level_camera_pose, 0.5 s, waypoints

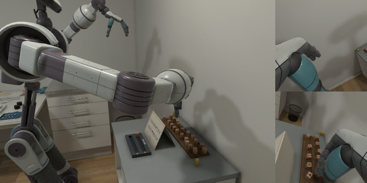R 211 480 1082, -2 100 1, 19 0 98, 0, tips 22 45 151, 25 70 153, 9 54 89. L -153 36 1559, 0 100 0, -97 0 -22, 119, tips 21 14 152, 30 -130 154, 6 -130 154. Base. Camera 619, -1 30 95, 100 3 0
R553620520498600501519500598000t500500500i500500500m500500500 L462509640500600500403500478119t500500500i500500500m500500500 B500500500

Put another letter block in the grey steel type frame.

R561637521501600503545497589008t499493502i499508502m500500504
